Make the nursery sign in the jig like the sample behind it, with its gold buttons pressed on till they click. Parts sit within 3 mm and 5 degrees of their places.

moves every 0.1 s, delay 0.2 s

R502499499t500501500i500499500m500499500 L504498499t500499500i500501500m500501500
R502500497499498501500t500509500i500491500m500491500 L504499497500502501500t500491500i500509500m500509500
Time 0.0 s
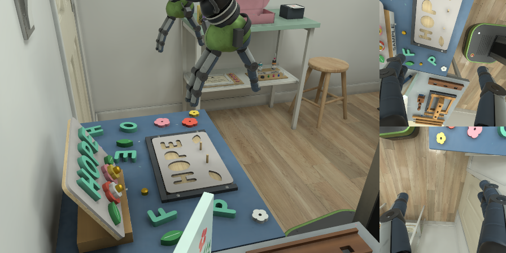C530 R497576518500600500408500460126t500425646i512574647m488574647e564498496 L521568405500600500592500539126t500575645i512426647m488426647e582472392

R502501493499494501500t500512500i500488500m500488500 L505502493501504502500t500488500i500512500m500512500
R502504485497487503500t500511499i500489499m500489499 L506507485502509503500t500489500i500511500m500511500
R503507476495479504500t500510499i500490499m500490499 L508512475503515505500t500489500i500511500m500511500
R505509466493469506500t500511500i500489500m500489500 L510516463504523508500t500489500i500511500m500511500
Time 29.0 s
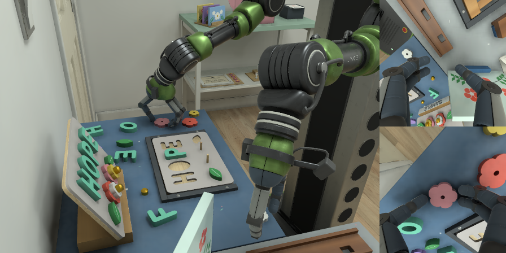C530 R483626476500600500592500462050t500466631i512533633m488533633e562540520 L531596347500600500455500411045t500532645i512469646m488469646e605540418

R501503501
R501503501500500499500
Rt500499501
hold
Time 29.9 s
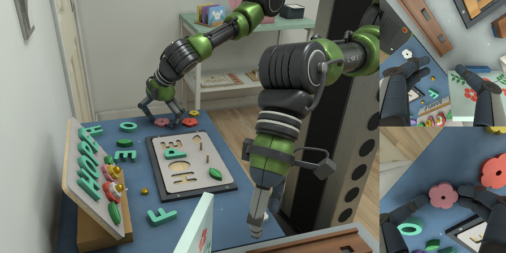C530 R482626475500600500592501462044t500469630i512530631m488530631e562540519 L531596347500600500455500411045t500532645i512469646m488469646e605540418

Rt500505500i500495500m500495500
Rt500499500i500501500m500495500
Rt500502499i500499499m500500499
Rt500504499i500497499m500499499
Rt500506498i500496499m500498499
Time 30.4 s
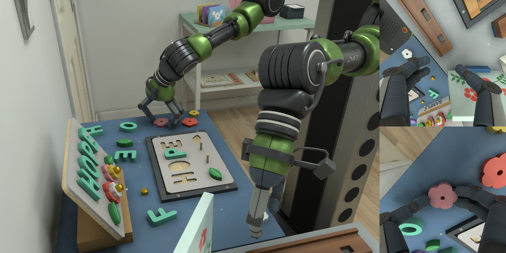C530 R482627475500600500592500462040t500470629i512528631m488526631e562540519 L531596347500600500455500411045t500532645i512469646m488469646e605540418

hold
R503494499m500497499
R505480496i500496499
R511471486
R522472472
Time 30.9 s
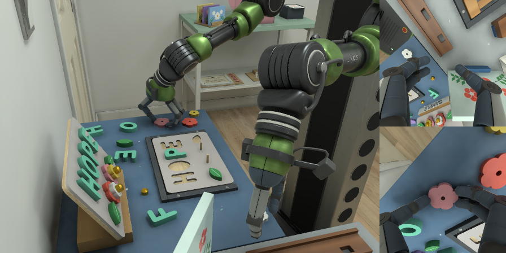C530 R483626475500600500592500462039t500471628i512528631m488527630e562540519 L531596347500600500455500411045t500532645i512469646m488469646e605540418

R531480458
R537487450
R539491446
R540493446
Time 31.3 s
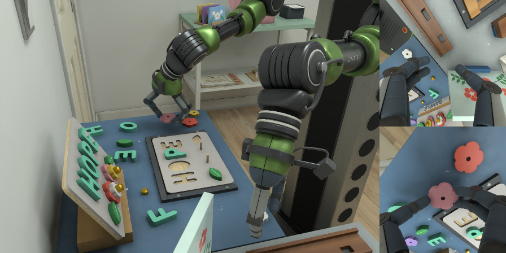C530 R489618466500600500592500462039t500471628i512528631m488527630e563540521 L531596347500600500455500411045t500532645i512469646m488469646e605540418

R540493446
R540493446
R536496451
R529502461
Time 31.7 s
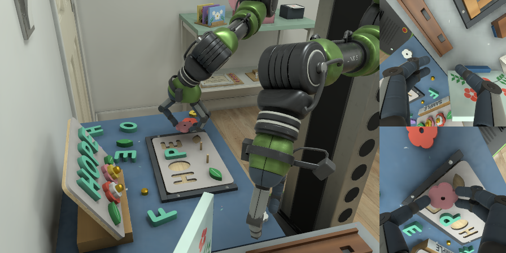C530 R502615448500600500592501462039t500471628i512528631m488527630e558541516 L531597347500600500455500411045t500532645i512469646m488469646e605540418

R519505474
R510505487
R504502495 L500499501
hold
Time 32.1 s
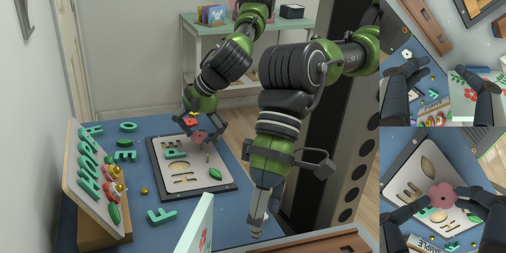C530 R510616435500600501592500462039t500471628i512528631m488527630e555540508 L531597347500600500455500411045t500532645i512469646m488469646e605540418

hold
hold
R501500501
R501501501
R501504501
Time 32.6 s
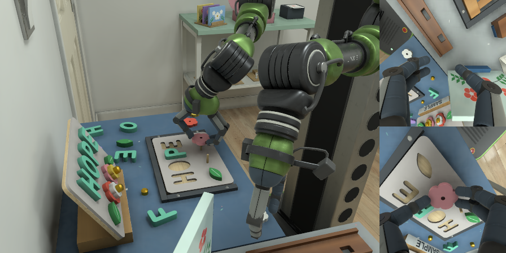C530 R511616434500600500592500462039t500471628i512528631m488527630e555540507 L531596347500600500455500411045t500532645i512469646m488469646e605540418

R501506501
R500508501
R500510501
R500514500
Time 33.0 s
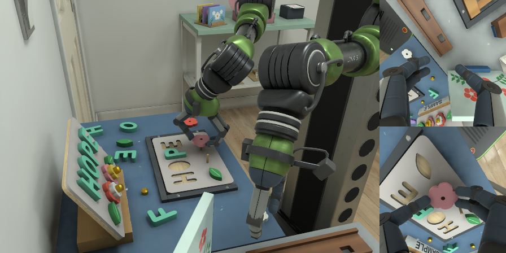C530 R511618434500600500592500462039t500471628i512528631m488527630e555540507 L531596347500600500455500411045t500532645i512469646m488469646e605540418

R501516500
R501513500
hold
hold
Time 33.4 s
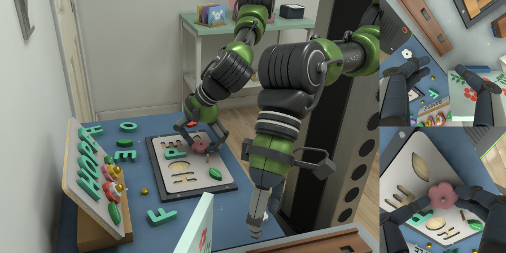C530 R511622434500600500592500462039t500471628i512528631m488527630e554540505 L531596347500600500455500411045t500532645i512469646m488469646e605540418

hold
Rt500504500m500496499
hold
Rt500502499i500498499m500498499
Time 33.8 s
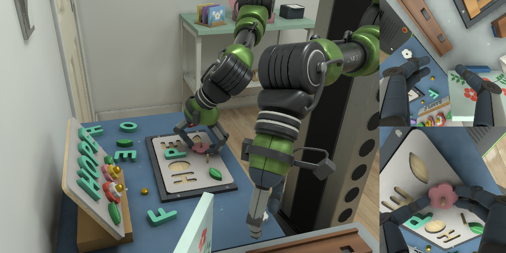C530 R511624434500600500592500462039t500471628i512528631m488527630e554540505 L531596347500600500455500411045t500532645i512469646m488469646e605540418

Rt500500499i500501500m500501500
Rt500499499i500502500m500502500
Rt500498500i500503500m500503500
R500499501t500496502i500504501m500504500
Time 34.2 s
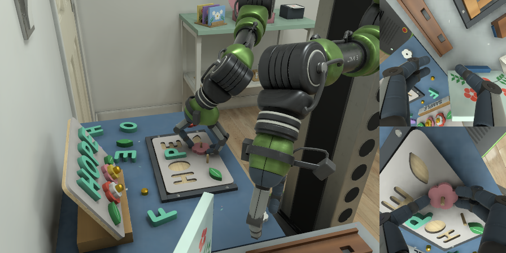C530 R511624434500600500592500462041t500470629i512529631m488528630e554540505 L531597347500600500455500411045t500532645i512469646m488469646e605540418

Rt500497502i500503501
hold
Rt500498501
Rt500498501
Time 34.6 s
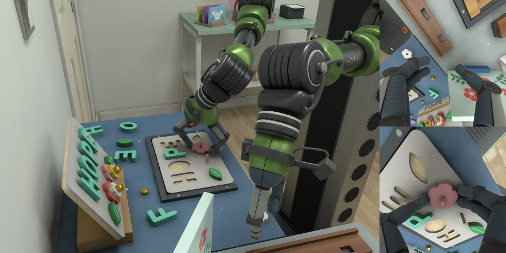C530 R511623434500600500592500462047t500468630i512532631m488531630e554540505 L531596347500600500455500411045t500532645i512469646m488469646e605540418

hold
R501499501
R501498501
R501491502t500499501
R500478504
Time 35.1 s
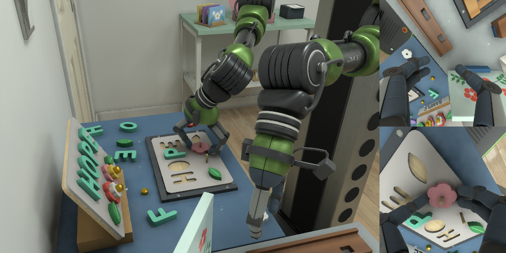C530 R511623434500600500592500462048t500466631i512533631m488532630e554540505 L531597347500600500455500411045t500532645i512469646m488469646e605540418

R499470514t500500499m500501501
R498471530t500501499
R498481547500499500500m500501501
R497492558500498500500
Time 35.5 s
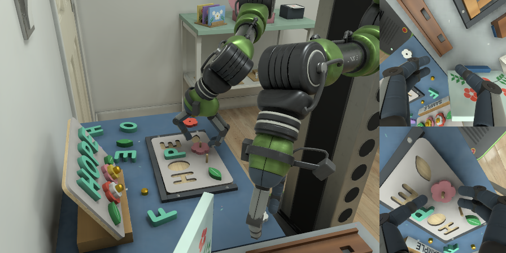C530 R511617436500600500592500462049t500466631i512533631m488532631e555540508 L531597346500600500455500411045t500532645i512469646m488469646e605540418

R497500563500497500500t500500501
R496505565
R497506565500498501500
R497507565500498501500
